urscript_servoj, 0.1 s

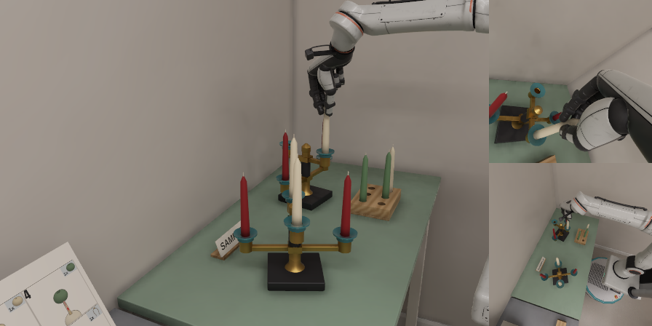R joints 0 8 86 -54 71 25, 668 -101 317, -5 -17 -98, 81 -59 6, 4, tips 22 53 176, 34 76 178, 9 81 178, -14 61 79, -31 60 72. Torso joints 368. Base. Camera 112 1088 627, 55 -76 -34, -82 -58 -3
servoj([-0.0078, 0.1400, 1.5088, -0.9439, 1.2340, 0.4287])
rq_move(248)
set_thumb([0.022, 0.053, 0.176])
set_index([0.034, 0.076, 0.178])
set_middle([0.009, 0.081, 0.178])
set_ring([-0.014, 0.061, 0.079])
set_little([-0.031, 0.060, 0.072])
set_torso([0.368])
set_base([0.000, 0.000, 0.0000])

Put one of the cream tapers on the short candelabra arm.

servoj([-0.0070, 0.1402, 1.5432, -0.9432, 1.1963, 0.4649])
rq_move(255)
set_thumb([0.021, 0.067, 0.172])
set_index([0.033, 0.071, 0.176])
set_middle([0.008, 0.073, 0.175])
set_ring([-0.014, 0.060, 0.079])
